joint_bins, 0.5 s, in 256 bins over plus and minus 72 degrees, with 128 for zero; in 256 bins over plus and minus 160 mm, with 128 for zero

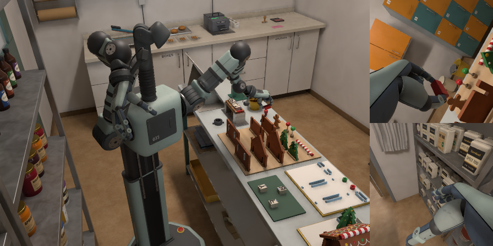R joints 166 -20 -65 66 -75 -47 124, 482 -285 624, 60 29 -74, 26 -95 -16, 81, tips 13 -10 103, 18 89 104, 3 90 105, -11 90 102. L joints 150 36 -97 129 -63 38 -42, 176 640 196, 9 39 -92, -58 -73 -36, 18, tips 12 -18 104, 13 -59 105, 6 -38 52, -9 -36 47. Torso joints 821. Base. Camera 1103 -620 1048, -68 52 -53, 63 77 -6

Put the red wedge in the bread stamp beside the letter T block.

128 128 128 128 128 128 128 255 128 128 128 128 128 128 128 128 128 128 128 128 135 150 97 106 122 103 141 7 128 128 128 128 128 128 128 128 128 128 128 128 128 128 128 128
